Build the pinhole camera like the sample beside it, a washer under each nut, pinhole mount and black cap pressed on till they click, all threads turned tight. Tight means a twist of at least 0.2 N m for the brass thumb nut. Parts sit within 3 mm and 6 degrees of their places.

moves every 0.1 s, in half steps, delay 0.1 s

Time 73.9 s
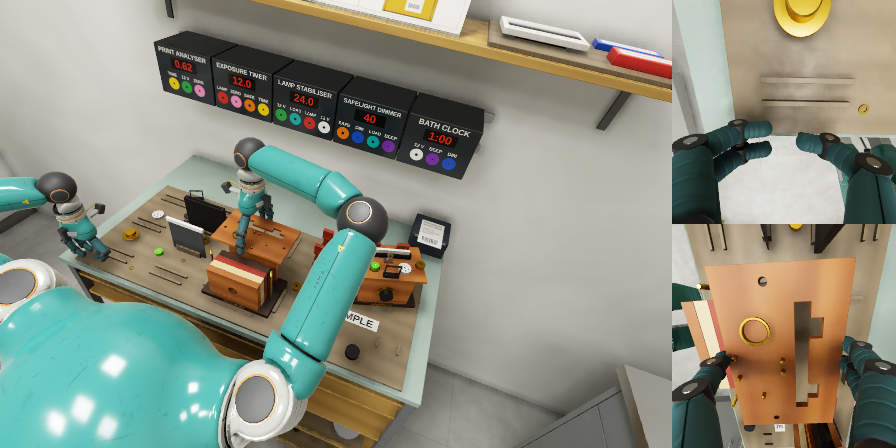C543 R469663410501600501532499595118t500433647i512568648m488568648e527603363 L361696404500600500593500464022t500520629i512481630m488481630e306629354

R483502458 L514458499500476500500
R481504447 L529466496500454500500
R481504447499500498500 L544488495500432500500
R482504449e499484488 L549498496500422500500e514490542
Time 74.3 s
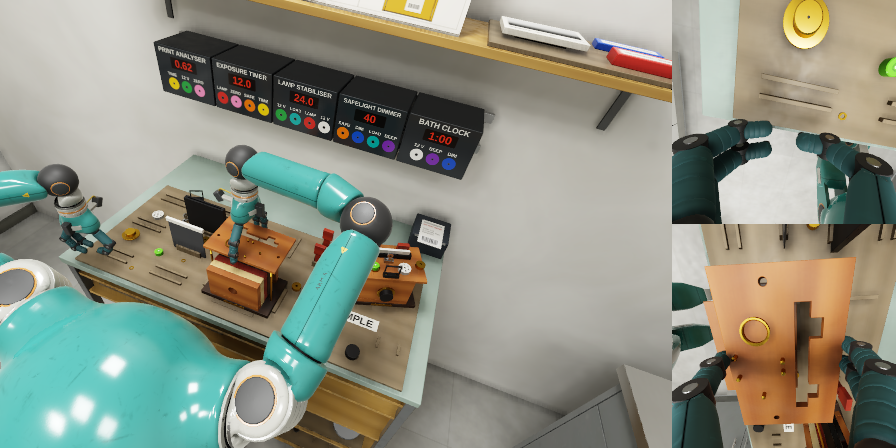C543 R466664401501600501532499595118t500433647i512568648m488568648e529602361 L365690404500600501599500488022t500520629i512481630m488481630e307628356

R485504456 L550500493499420498500e517490542
R490504473 L550500493499420498500e518488544
R496504491 L548498494500420500500
R500506500 L548500494500420500500
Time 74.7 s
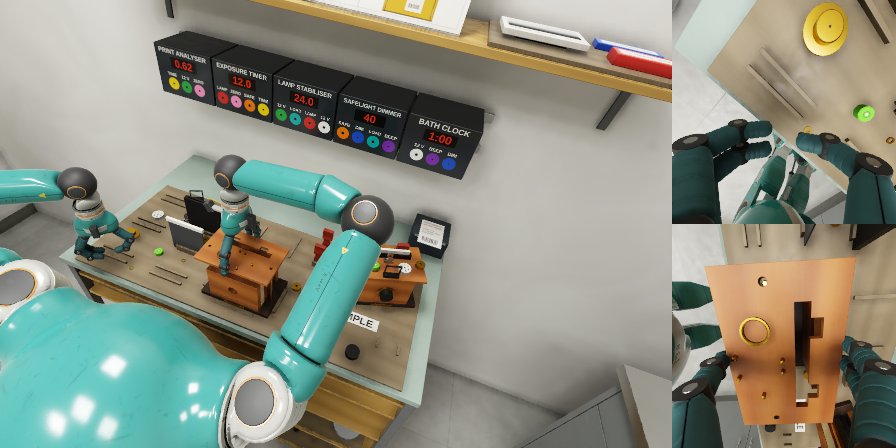C543 R463664394501600500532499595118t500433647i512568648m488568648e529599359 L376690403500600500589500545022t500520629i512481630m488481630e311625365

R500506500 L545506494500426500500
R500506500 L531524494500448500500
R500506500 L514540499499474498500
L504532499
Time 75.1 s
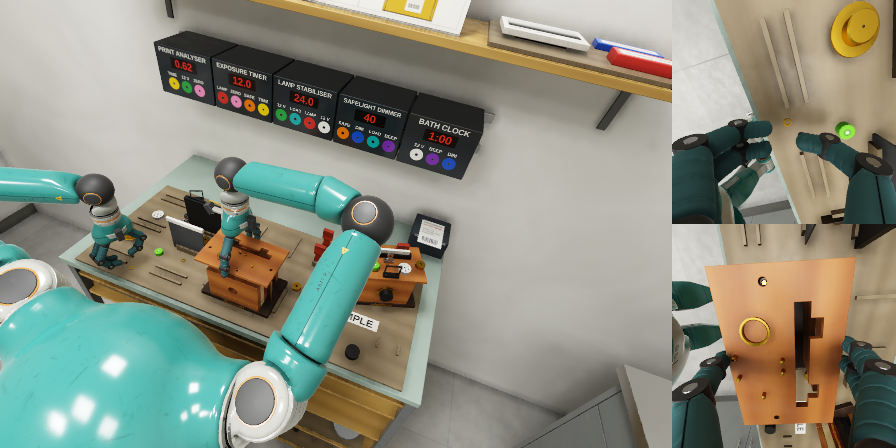C543 R463666394501600500532500595118t500433647i512568648m488568648e529599360 L384693402500600500561500579022t500520629i512481630m488481630e315623375

L500512500500498500500
hold
hold
R500508500 L509514498
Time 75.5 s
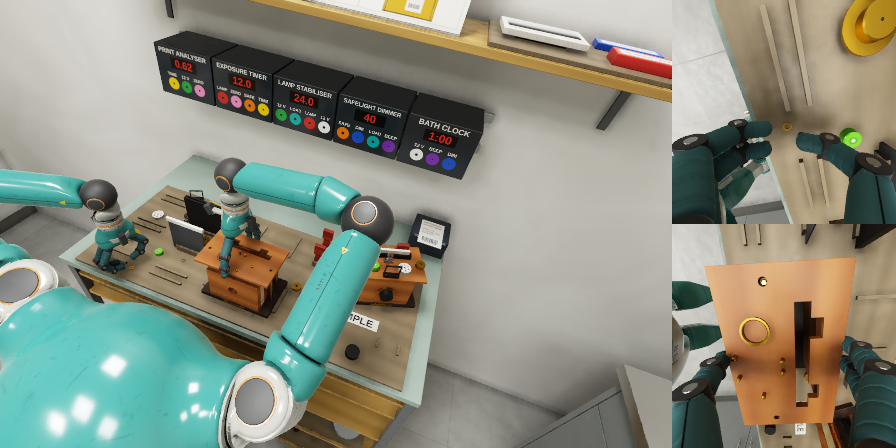C543 R463666394501600500532500595118t500433647i512568648m488568648e529600360 L384696402500600500559500581022t500520629i512481630m488481630e316623376

R500518500 L515530496
R500522500 L512534496
R500520500 L504528499
hold
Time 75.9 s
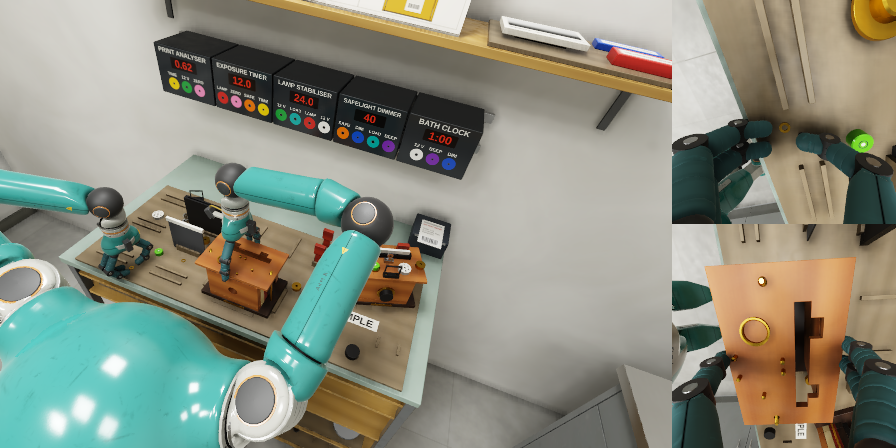C543 R463670394501600500532500595118t500433647i512568648m488568648e529601361 L387702401500600500559500581022t500520629i512481630m488481630e318623379

L499504498
R500500500
hold
Rt500522503i500481503m500482503 Lt500496501i500503501m500504501
Rt500507502i500494502m500494502 Li500504501
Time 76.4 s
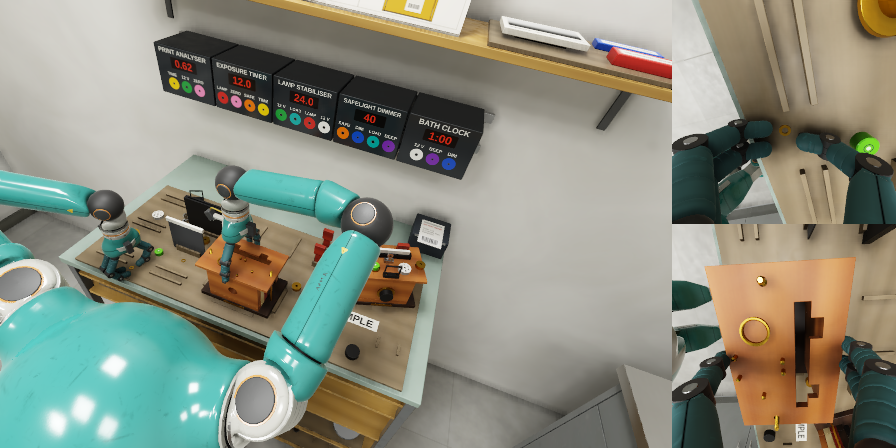C543 R463671394501600500532500595118t500433647i512568648m488568648e529602361 L386703401500600500559500581023t500520629i512481630m488481630e318623380

Rt500499500i500501500m500501500 Lt500496500i500504500m500505500
Rt500498500i500502500m500502500 Lt500496500i500505500m500505500
Rt500497500i500503500m500503500 Li500505500m500505500
Lt500497500i500505500m500505500
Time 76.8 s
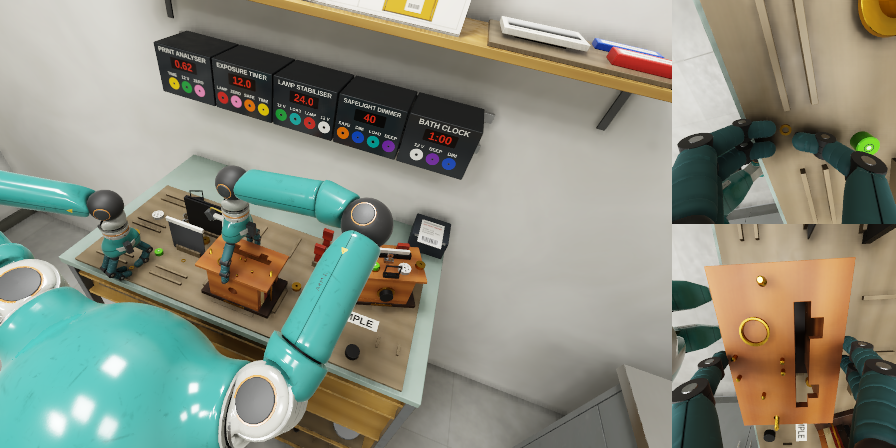C543 R463671394501600500532500595123t500430646i512570647m488570647e529602361 L386703401500600500559500581014t500516629i512485630m488485630e318623380

Lt500497500i500505500m500505500
Rt500498500i500501500m500501500 Lt500496500i500505500m500505500
Rt500498500i500501500m500501500 Li500505500m500505500
Rt500498500i500501500m500502500 Lt500496500i500505500m500505500
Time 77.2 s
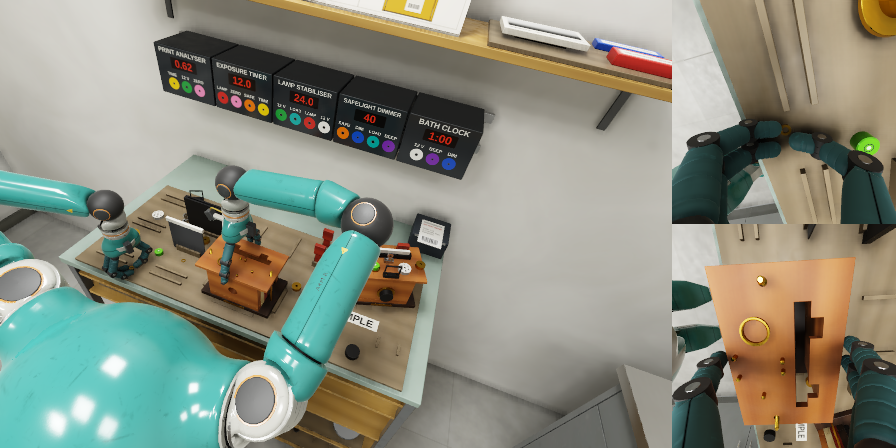C543 R463671394501600500532500595126t500428646i512572647m488572647e529602361 L386703401500600500559500581006t500513629i512490630m488490631e318623380

Ri500501500 Lt500500499i500501499m500500499
Rt500499499 Lt500498498i500503498m500500499
R501496502
R509474498 Lt500496498i500504498m500502499
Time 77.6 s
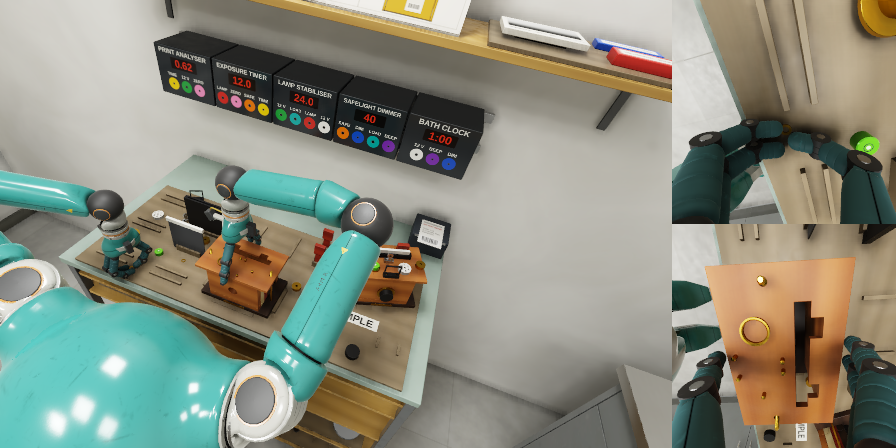C543 R463671394501600500532500595126t500426646i512574647m488574647e529602361 L386703401500600500559500581004t500513630i512490631m488493630e318623380

R524454495
R555456487m500500499 L500496503
R587470480e569496446 L500490503
R604480475e578500434 L500472500
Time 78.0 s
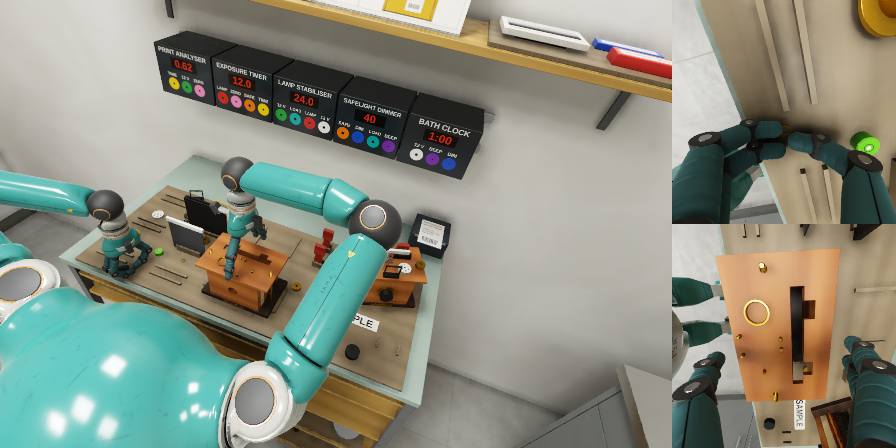C543 R469663393501600500532499595126t500425645i512574647m488574647e534600356 L386702401500600500559500581003t500512629i512490631m488495629e318623380

R605480474e575504429 L502454499
R602480474e571510427 L502438499
R605480474e565516427 L503430500
R605480477e558516424 L507424500
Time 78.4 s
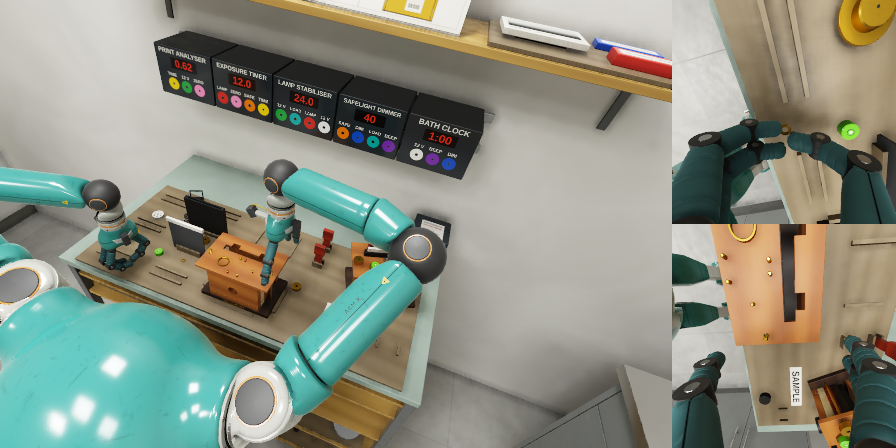C543 R491659387501600500532500595126t500425645i512574647m488574646e551601341 L387693401500600500559500581002t500512629i512490631m488495629e317622377

R604480475502498499500 L519424496500500500500
R604480475 L540428493
R604482475 L557436490
R605480477 L576452485e563454558
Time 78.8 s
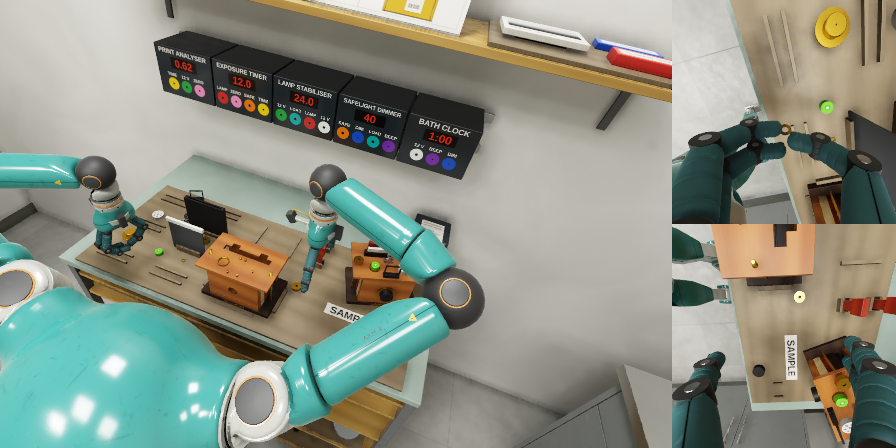C543 R514655382501600501531499595126t500425645i512574647m488574646e562605325 L391677400500600501559499581002t500512629i512490631m488495629e319619379

R604480475 L591468482
R602480476 L600478480
R598482477 L604484480
R580484480 L604486480e604456550
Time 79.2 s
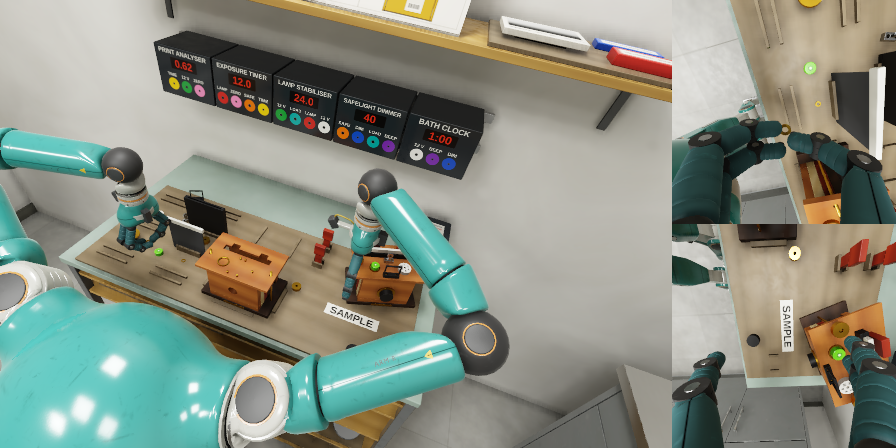C543 R536650376501600501531499595126t500425645i512574647m488574646e568611311 L410669397500600500559500581002t500512629i512490631m488495629e335609393

R559488486 L603486481e606458538
R531494492 L603484481e605464531
L603484481e608470524
L603484481e608474514
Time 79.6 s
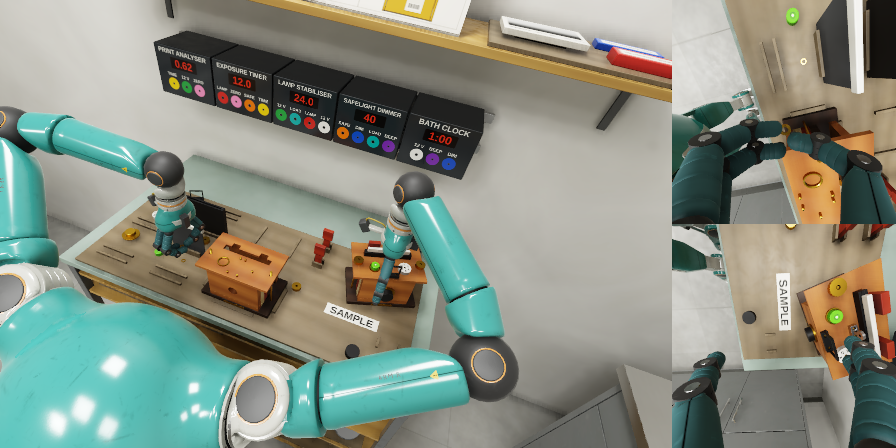C543 R549648373501600501531499595126t500425645i512574647m488574646e570613304 L432666392500600500559500581002t500512629i512490631m488495629e359600402

L604484480e608478507
L603484478e606484501
L603484478e602486494
L603486481
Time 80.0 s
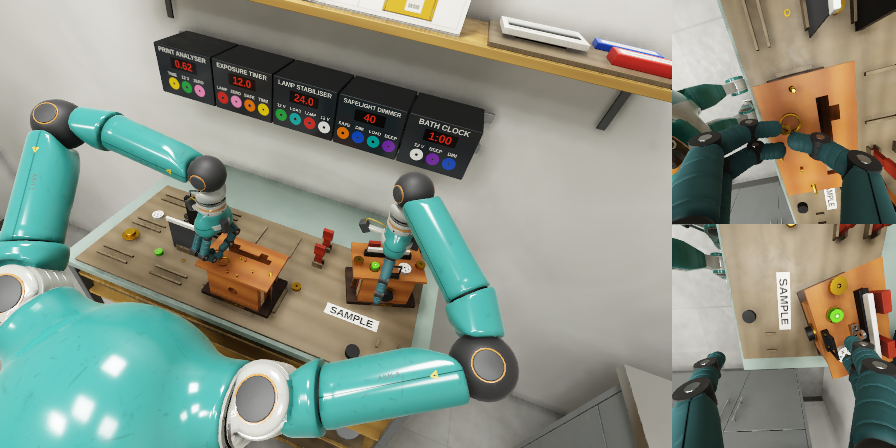C543 R549648373501600501531499595126t500425645i512574647m488574646e570613304 L455662388500600500559500581002t500512629i512490631m488495629e382595404

L603484481
L598486482
L590494483
L559514489
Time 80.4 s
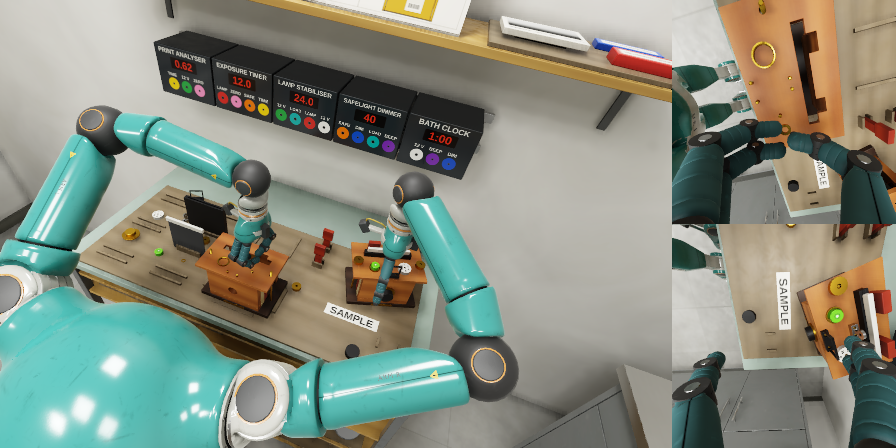C543 R549648373501600501531499595126t500425645i512574647m488574646e570613304 L477659384500600500559500581002t500512629i512490631m488495629e404595400

L526532495
L507526500
hold
Lt500498499i500506497
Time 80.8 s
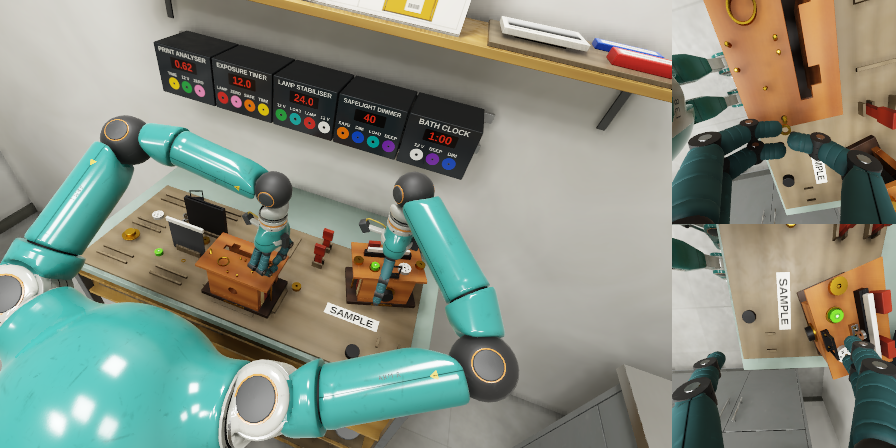C543 R549648373501600501531499595126t500425645i512574647m488574646e570613304 L485663382500600500559500581002t500512629i512490631m488495629e413597399

hold
Rt500505500i500496499m500495500 L500504500
Rt500513500i500488499m500487500 L500518500
Rm500487500 L500530497
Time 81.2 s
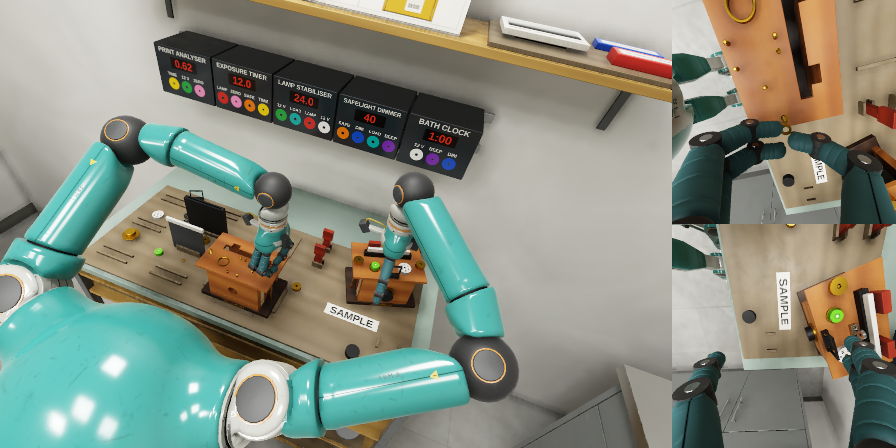C543 R549648373501600501531499595126t500426645i512573647m488573646e570613304 L485663382501600500559499581003t500513630i512491631m488495629e413597399

Rt500510500i500489500m500488500 L502524496
Rt500507500i500488500m500488500
Rt500505500i500487500m500488500 L498502501
Rt500505500i500488500m500488500 L498502504
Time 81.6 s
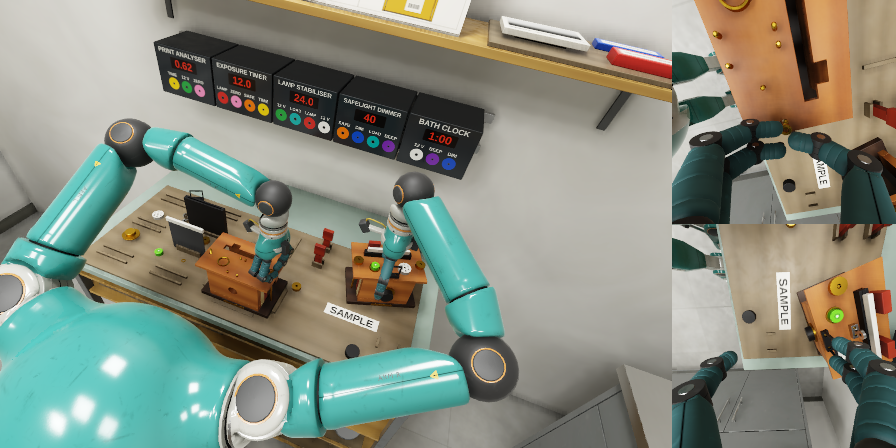C543 R549648373501600501531499595101t500440646i512558647m488557647e570613304 L485668382501600500559499581003t500513630i512491631m488495629e414599400

Rt500506500i500488500m500488500 L500502503
Rt500507500i500488500m500488500 L502500499
Rt500509500i500488500m500488500 L502500499
Rt500509500i500488500m500488500 L498500501
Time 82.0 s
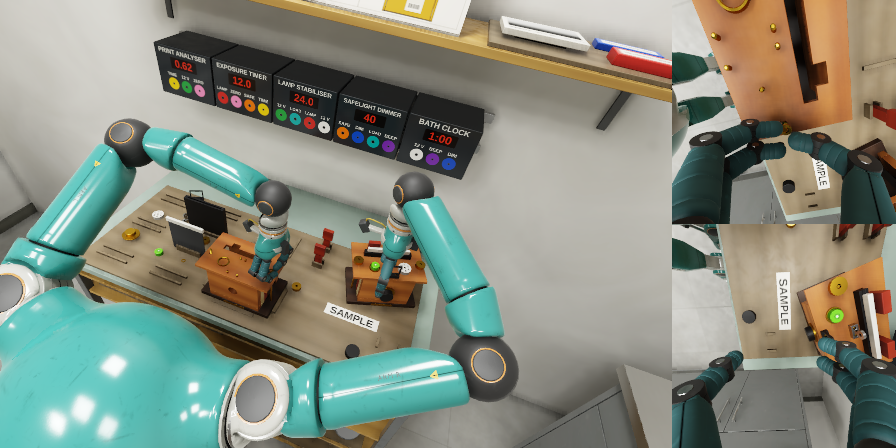C543 R549648373501600501531499595079t500447646i512543647m488543647e570613304 L485668382501600500559499581003t500513630i512491631m488495629e414599400

Rt500510500i500488500m500488500 L498502501
Rt500509500i500488500m500488500 L502502499
Rt500509500i500495500m500495500 L502502499
Rt500512500i500495500m500495500 L498500501
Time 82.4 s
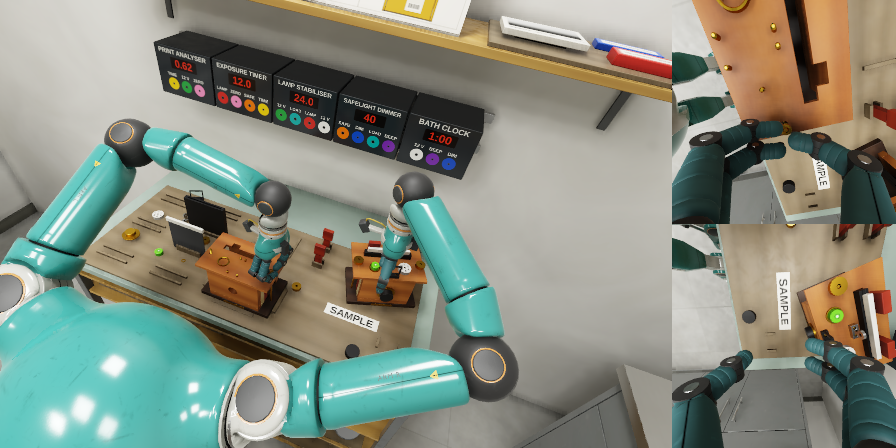C543 R549648373501600501531499595054t500458646i512530647m488529647e570613304 L485668382501600500559499581003t500513630i512491631m488495629e414599400

Rt500512500i500496500m500497500 L498500501
Rt500512500 L502502499
Rt500503499i500496499m500496499 L502502499e502496496
Rt500503500i500499500m500499500 L498500501e498494497
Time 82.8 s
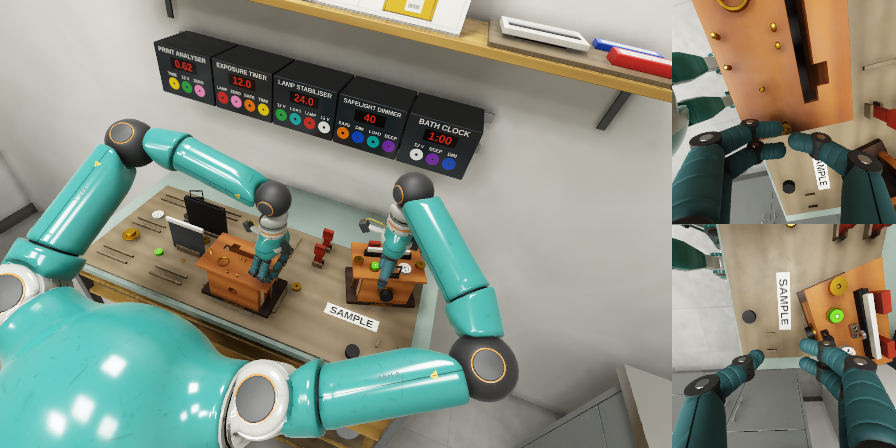C543 R549648373501600501531499595036t500471646i512524647m488524647e570613304 L485669382501600500559499581003t500513630i512491631m488495629e414599400

Rt500503499i500498500m500498500 L498500501
Rt500507498i500497499m500497499
Rt500501500i500499500m500499500 L500502500
Rt500500501i500502500m500502500 L500504500
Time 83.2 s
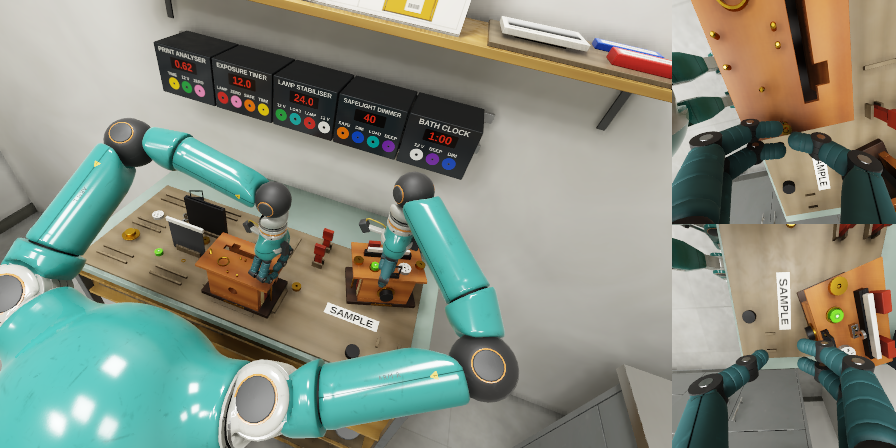C543 R549648373501600501531499595029t500475645i512522646m488522646e570613304 L485669382501600500559499581003t500513630i512491631m488495629e414599400

L500506500
L500508500
L500508500
L500508500
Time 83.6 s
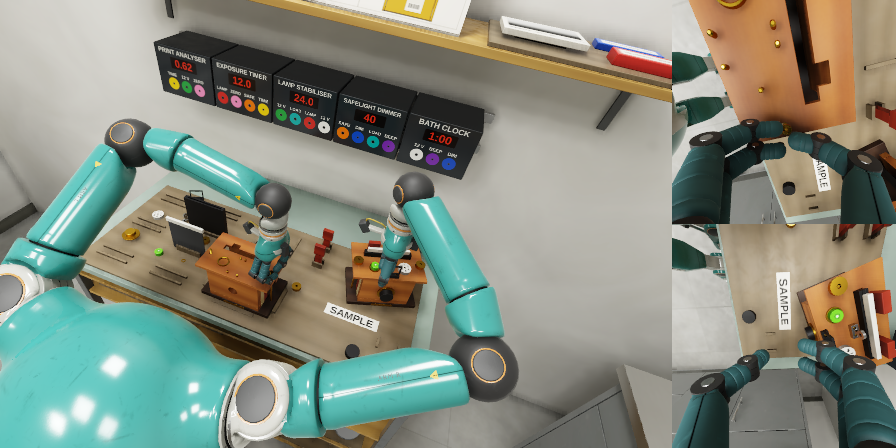C543 R549648373501600501531499595031t500475646i512523646m488523646e570613304 L485670382501600500559499581003t500513630i512491631m488495629e414599400

L500506500
hold
hold
hold
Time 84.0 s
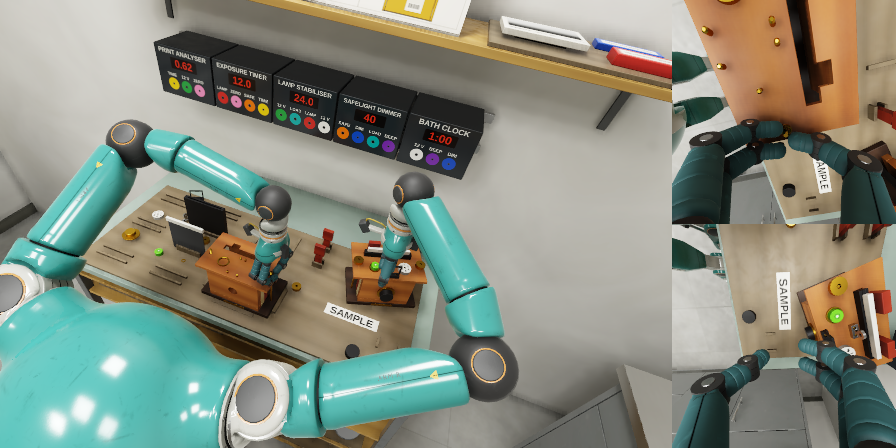C543 R549648373501600501531499595031t500475646i512524646m488524646e570613304 L485671382501600500559499581003t500513630i512491631m488495629e414600400

Lt500498499i500502499
Lt500499500i500501500
Lt500502500i500498500m500498500
Lt500503500i500497500m500497500
Lt500505500i500495500m500495500
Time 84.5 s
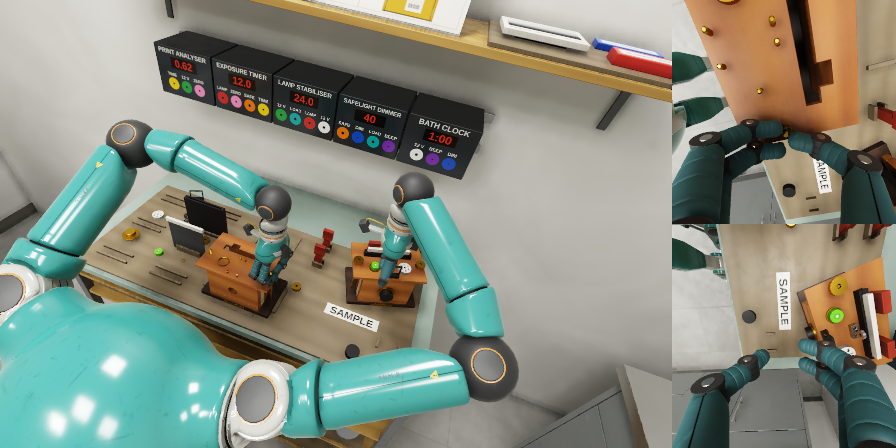C543 R549648373501600501531499595031t500475646i512524646m488524646e570613304 L485671382501600500559499581004t500513630i512490631m488494629e414600400

Lt500508500i500491500m500488501
Lt500506499m500488501
Lm500491501
Lt500501500
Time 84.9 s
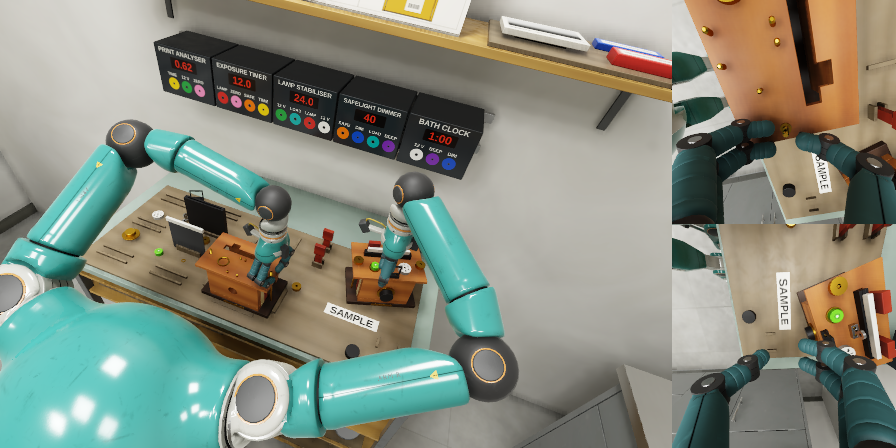C543 R549648373501600501531499595031t500475646i512524646m488524646e570613304 L485671382501600500559499581021t500521630i512482631m488484630e414600400

hold
hold
hold
R494502505500488500500 L496488501500496500500
R483504510500468500500 L488464507500490500500
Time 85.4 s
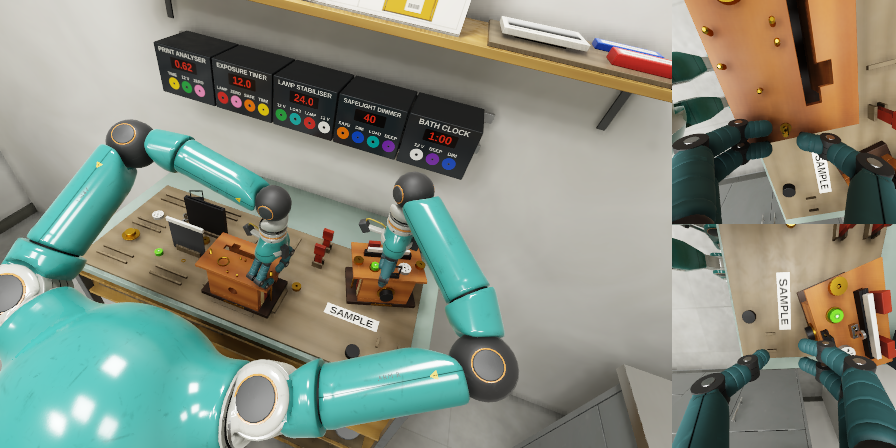C543 R549648373501600501531499595031t500475646i512524646m488524646e570613304 L485671382500600500559500581023t500521630i512481631m488481630e414600400

R471508514500446500500e495490516 L465456516499474498500
R462510519500430500500e494488522 L434470532499448496500
R456510521500422500500e493490528 L409486543499432496500
R454512522499418498500 L403490544499426496500
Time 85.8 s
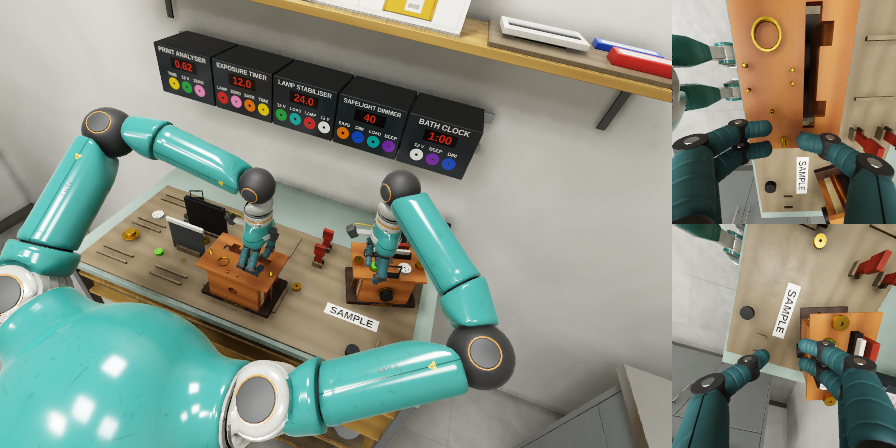C543 R543649376501600501488499599031t500475646i512524646m488524646e569612308 L475664387503600500534499594023t500521630i512481631m488481630e404595401

R456512521500418500500 L403490544498424497500e390496507
R458512521498418501500 L405490546498424497500e390508507
R457512522498418501500 L405492546499426496500e391514501
R454512522500418500500 L405490546499426496500e395520496
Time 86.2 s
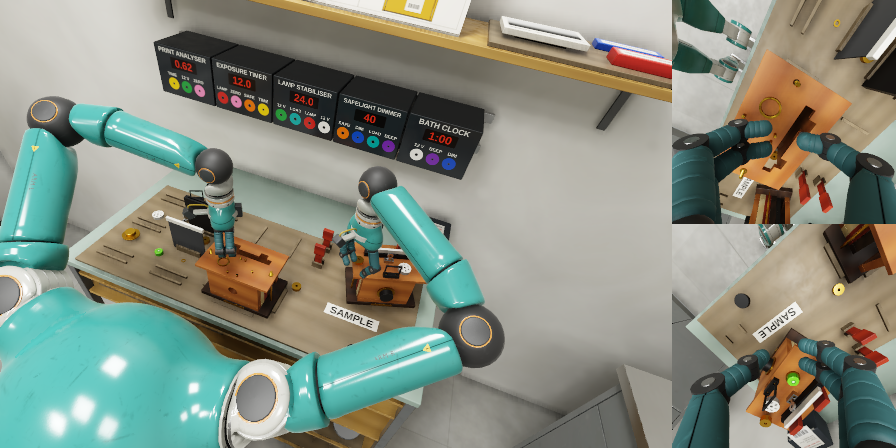C543 R533652381501600501433500575031t500475646i512524646m488524646e568611315 L454662397506600501479500598023t500521630i512481631m488481630e380594402

R456512521500420500500 L406492545499424496500e396522488
R456512521500420500500 L406492545499424496500e400518477
R457512522500418500500 L408498544498428497500e408516471
R457512522500418500500 L413508540498432497500
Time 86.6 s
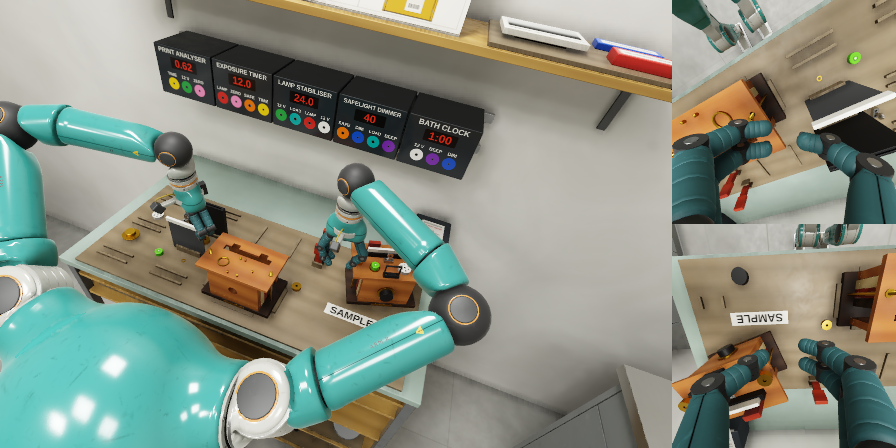C543 R523655386501600501403501524031t500475646i512524646m488524646e565610323 L434660406509600504431503572023t500521630i512481631m488481630e357598399

R458512521500418500500 L426528535499442498500
R458512521500418500500e484504539 L445550526500456500500
R457512522500418500500e479502543 L466562518500472500500
R456512521500420500500e480502540 L482566509502486499500
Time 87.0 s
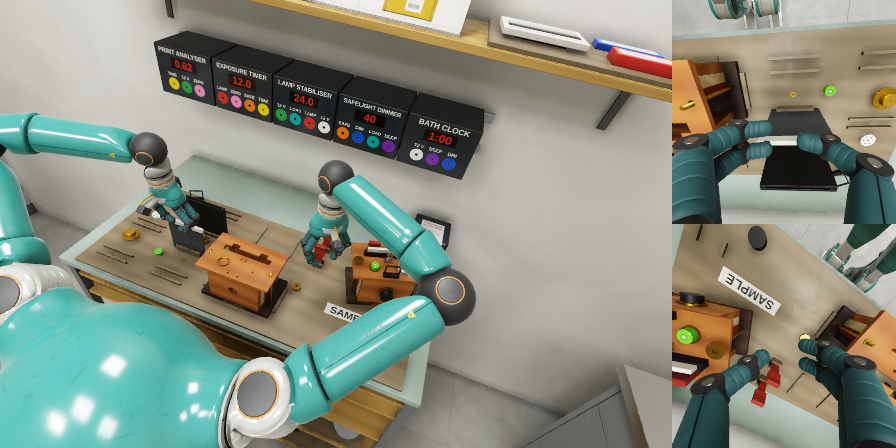C543 R514657390501600501407501464031t500475646i512524646m488524646e562611332 L419668413508599507409505540023t500521630i512481631m488481630e343603395

R457516519500420500500 L492566503502494499500
R458520521500422500500 L498566501
R462536519500428500500 L500566500
R468556517500438500500 L500564500
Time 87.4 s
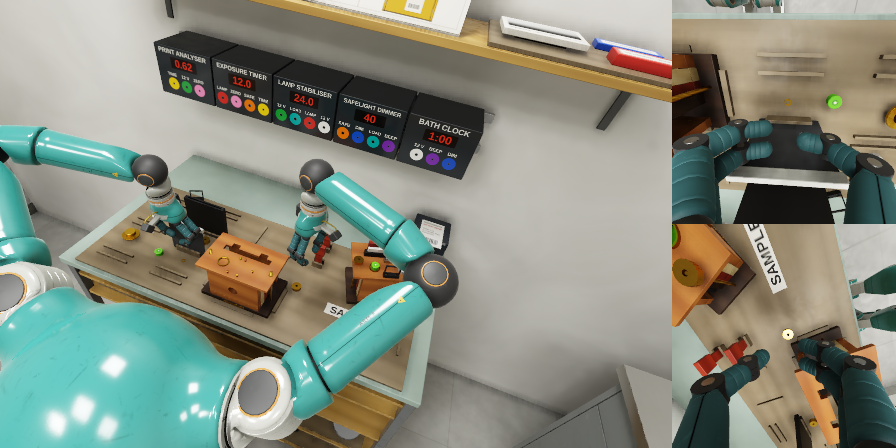C543 R505661395501600501442502418031t500475646i512524646m488524646e558613341 L418682414508599507407505536023t500521630i512481631m488481630e341608397

R477570512500456500500e494526525 L502560499
R486574505500476500500 L502556499
R494572502500490500500 L500540500
R498570501500496500500 L500518500
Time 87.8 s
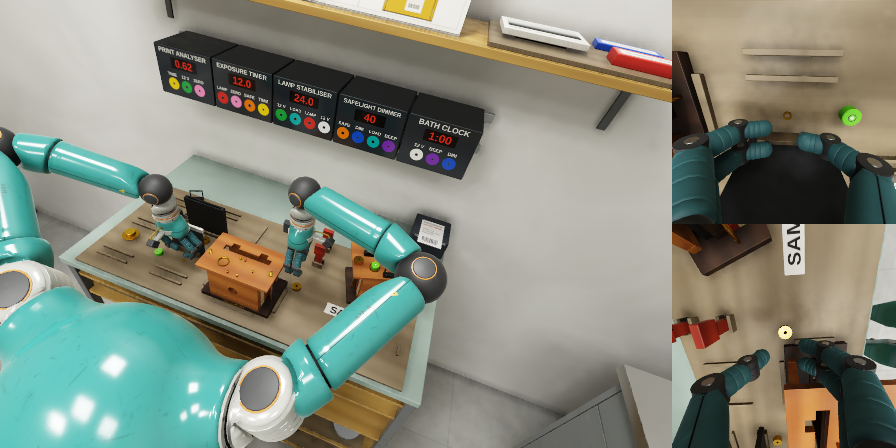C543 R500676397501600501467501405031t500475646i512524646m488524646e556619347 L418695413508599507407505536023t500521630i512481631m488481630e343612400

R500566500 L500504500
R502560499
R500544500
R500520500
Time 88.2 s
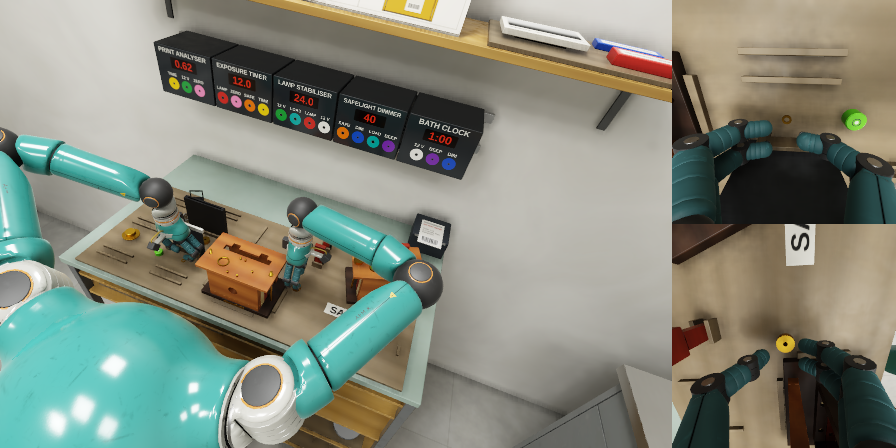C543 R500690397501600501469501405031t500475646i512524646m488524646e557626349 L418696414508599508407505536023t500521630i512481631m488481630e343613401

hold
R500500500
hold
L500508500
L498524501e506502505
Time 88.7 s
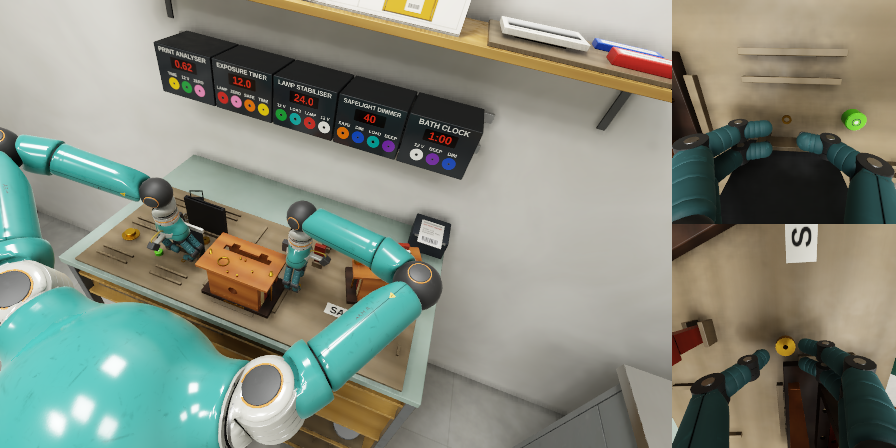C543 R500691397501600501469501405031t500475646i512524646m488524646e558627349 L418696414508599508407505536023t500521630i512481631m488481630e343613401

L498534501e510502507
Re500494497 L498530501e510506507
L500520500e505508506
hold
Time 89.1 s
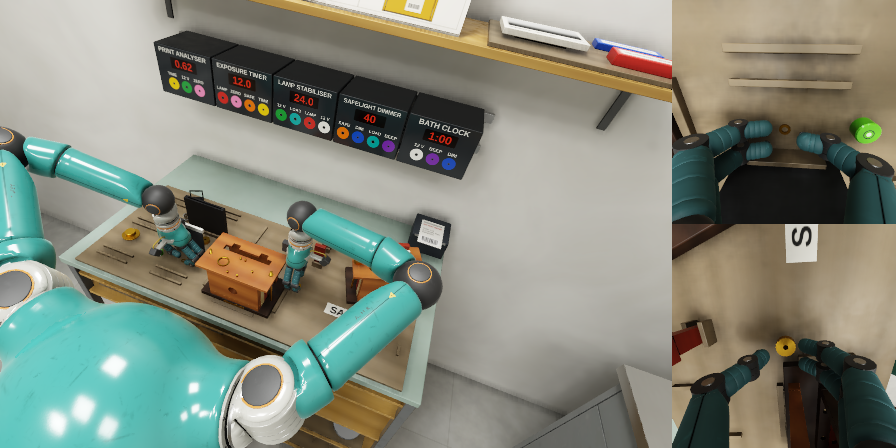C543 R500691397501600501468501405031t500475646i512524646m488524646e558627349 L417702414508599507407505536023t500521630i512481631m488481630e345614402

hold
Lt500499500
hold
Lt500494500i500505500m500504500
L500502500
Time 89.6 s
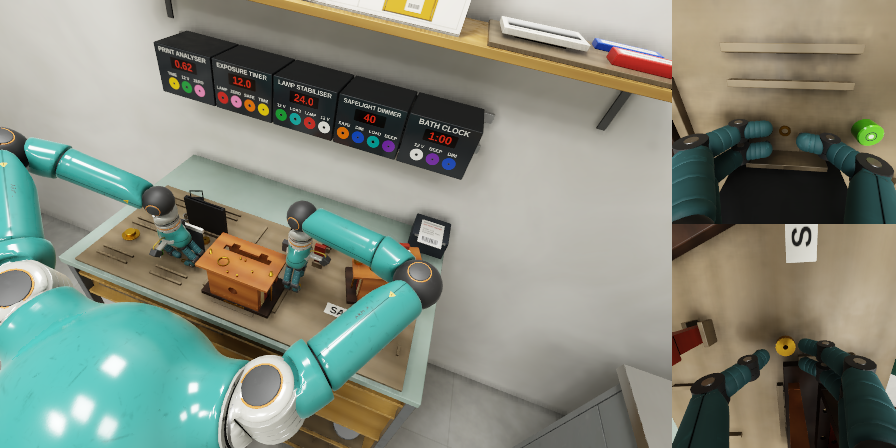C543 R500691397501600501468501405031t500475646i512524646m488524646e557626349 L418702414508599508407505536022t500520629i512481631m488481630e345614402

Li500505500m500504500
Lt500497500i500505500m500504500
Lt500498500i500505500m500504500
Lt500497500i500505500m500504500
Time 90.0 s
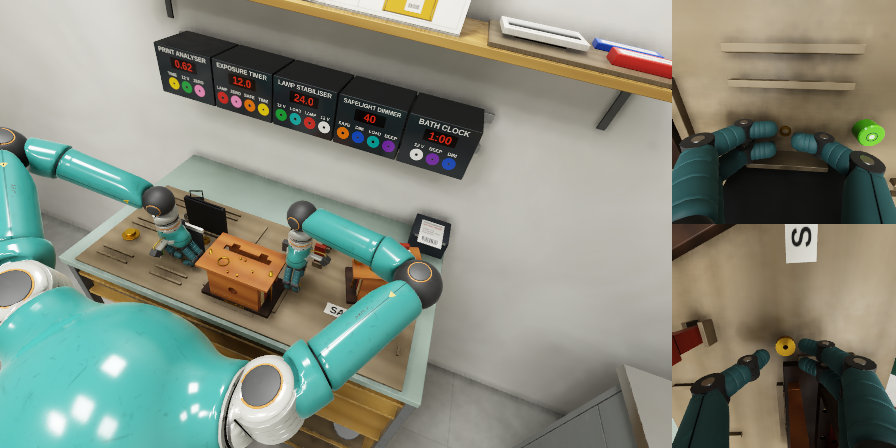C543 R500691397501600501468501405031t500475646i512524646m488524646e557626349 L418703414508599507407505536012t500515629i512486630m488486630e345614402

Lt500497500i500505500m500504500
Lt500496500i500505500m500504500
Lt500496500i500504500m500504500
Lt500501500i500499500m500504500
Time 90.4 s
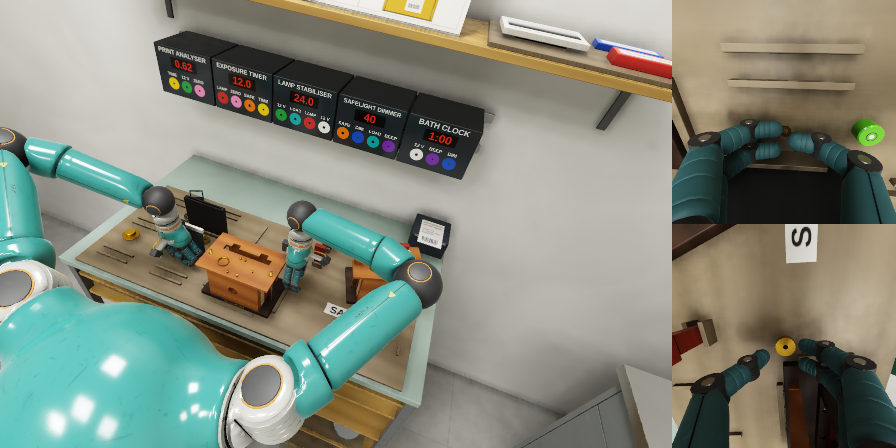C543 R500691397501600501468501405031t500475646i512524646m488524646e557626349 L418702414508599507407505536005t500513630i512490631m488491630e345614402

Lm500504501
Lt500498499i500502499m500499500
Lt500496498i500503499m500500499
hold
Li500504499m500501499
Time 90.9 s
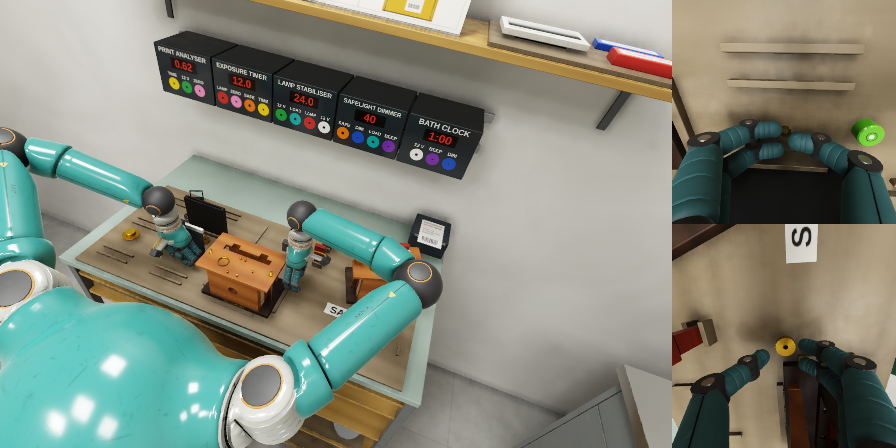C543 R500691397501600501468501405031t500475646i512524646m488524646e557626349 L418703414508599507407505536004t500512629i512490630m488493630e345614402

hold
L500498500
L500494500
L500480500
L500462500
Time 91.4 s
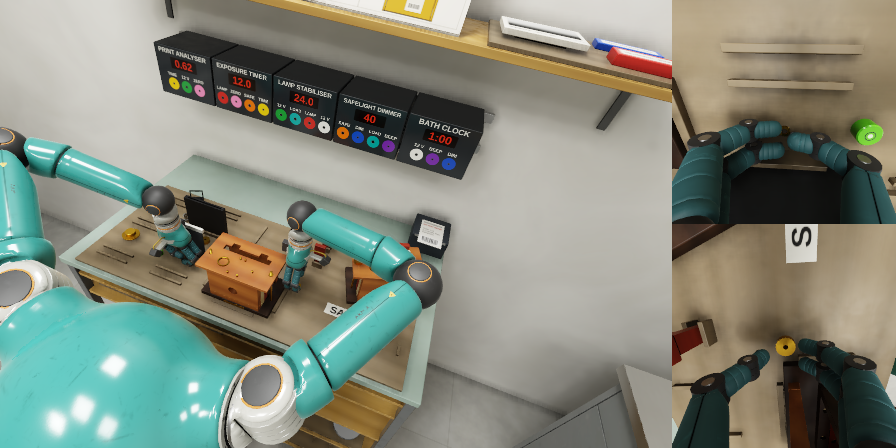C543 R500691397501600501468501405031t500475646i512524646m488524646e557626349 L418702414508599507407505536003t500512629i512489631m488494629e345614402

L500444500
L500432500
L500426500
L500424500
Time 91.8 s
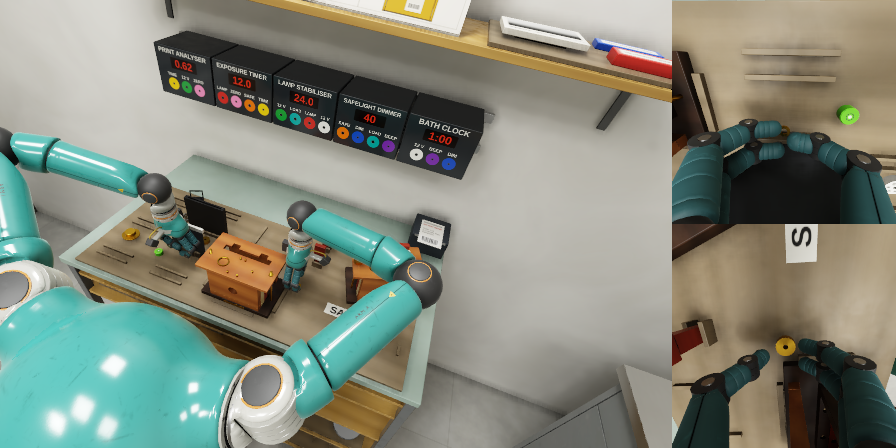C543 R500691397501600501468501405031t500475646i512524646m488524646e557626349 L417691414508599508407505536003t500512629i512489631m488494629e342611399

L506424498498502501500e498474484
L512424493498506501500t500497499i500506497e505470486
L526426485500514500500
L542430476500524500500
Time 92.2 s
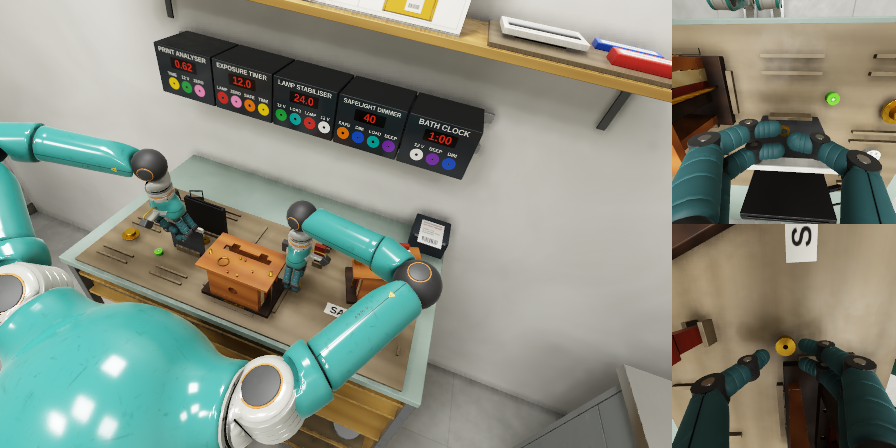C543 R500691397501600501468501405031t500475646i512524646m488524646e557626349 L419675413508599507408505538003t500512629i512489631m488494629e341606396

L559442466500534500500
L575456454500542500500
L585470449500544500500e578464517
L585478449500546500500e581468515
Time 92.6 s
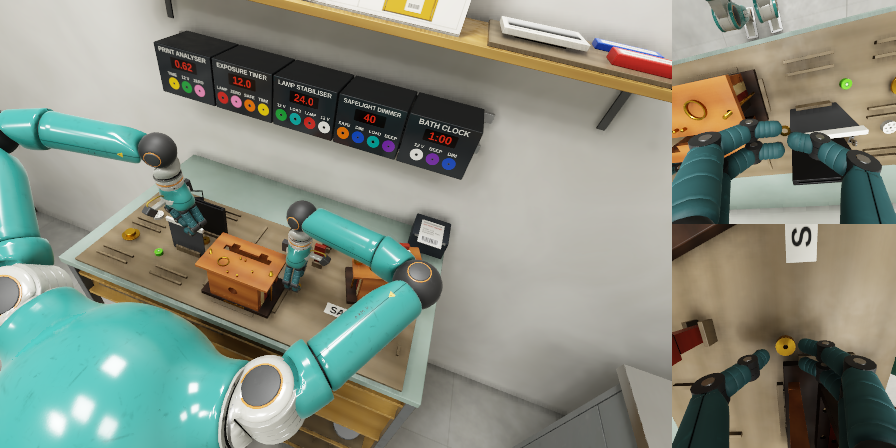C543 R500691397501600501468501405031t500475646i512524646m488524646e557626349 L431662406510599505419505559003t500512630i512490631m488494629e351599397

L567496460500536500500
L538522477500520500500
L514530492499508498500
L502518499499504498500
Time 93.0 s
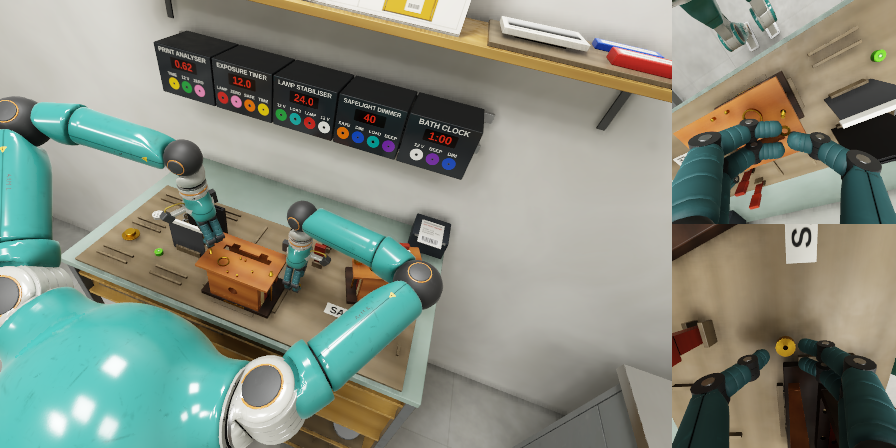C543 R500691397501600501468501405031t500475646i512524646m488524646e557626349 L445661398510599503437504577003t500512630i512490631m488494629e365595400

hold
hold
R502516499 L502516499
R500532500 L502530499
